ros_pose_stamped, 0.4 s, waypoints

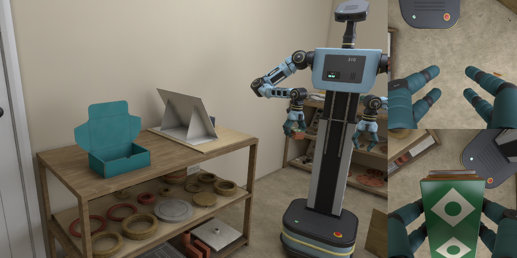R 301 -171 92, 0 0 -100, -71 70 0, 48, tips 18 -32 130, 19 32 131, -19 33 131, -19 -32 131. L 303 164 90, 1 0 -100, 0 100 0, 34, tips 18 25 131, 19 -25 131, -19 -24 131, -19 24 131. Base. Camera 1903 179 565, -81 -51 -28, -53 85 2
right_pose: {position: {x: 0.3015, y: -0.1714, z: 0.0916}, orientation: {x: -0.387, y: 0.922, z: 0.001, w: 0.000}}
right_gripper: {position: 0.0479}
right_thumb: {thumb_x: 0.0180, thumb_y: -0.0318, thumb_z: 0.1304}
right_index: {index_x: 0.0186, index_y: 0.0324, index_z: 0.1308}
right_middle: {middle_x: -0.0186, middle_y: 0.0327, middle_z: 0.1307}
right_ring: {ring_x: -0.0186, ring_y: -0.0315, ring_z: 0.1305}
left_pose: {position: {x: 0.3032, y: 0.1644, z: 0.0900}, orientation: {x: 0.002, y: 1.000, z: -0.001, w: 0.003}}
left_gripper: {position: 0.0336}
left_thumb: {thumb_x: 0.0183, thumb_y: 0.0247, thumb_z: 0.1307}
left_index: {index_x: 0.0186, index_y: -0.0251, index_z: 0.1314}
left_middle: {middle_x: -0.0186, middle_y: -0.0243, middle_z: 0.1310}
left_ring: {ring_x: -0.0186, ring_y: 0.0244, ring_z: 0.1312}
base: {forward: 0.0000, left: 0.0000, turn_left: 0.000}

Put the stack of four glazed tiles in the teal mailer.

right_pose: {position: {x: 0.3018, y: -0.1684, z: 0.0923}, orientation: {x: -0.146, y: 0.989, z: -0.001, w: 0.000}}
right_gripper: {position: 0.0329}
right_thumb: {thumb_x: 0.0186, thumb_y: -0.0052, thumb_z: 0.1218}
right_index: {index_x: 0.0196, index_y: -0.0096, index_z: 0.1128}
right_middle: {middle_x: -0.0176, middle_y: -0.0094, middle_z: 0.1127}
right_ring: {ring_x: -0.0176, ring_y: 0.0095, ring_z: 0.1135}
left_pose: {position: {x: 0.3032, y: 0.1645, z: 0.0900}, orientation: {x: 0.002, y: 1.000, z: -0.001, w: 0.003}}
left_gripper: {position: 0.0339}
left_thumb: {thumb_x: 0.0183, thumb_y: 0.0254, thumb_z: 0.1307}
left_index: {index_x: 0.0186, index_y: -0.0249, index_z: 0.1314}
left_middle: {middle_x: -0.0186, middle_y: -0.0235, middle_z: 0.1309}
left_ring: {ring_x: -0.0186, ring_y: 0.0243, ring_z: 0.1312}
base: {forward: 0.0001, left: 0.0001, turn_left: 0.000}
